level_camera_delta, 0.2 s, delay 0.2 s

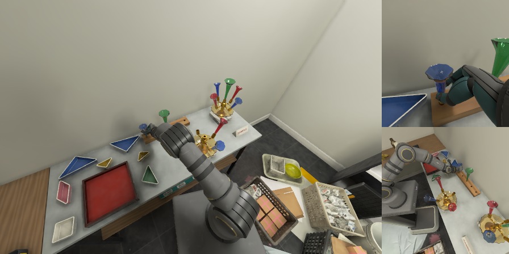R -273 686 538, -71 71 4, 6 0 100, 5, tips 13 26 104, 13 52 105, 6 36 57. Camera 768, 2 76 65, 100 -3 0

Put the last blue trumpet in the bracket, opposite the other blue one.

R512449500499508497495t501509498i502492498m500500497
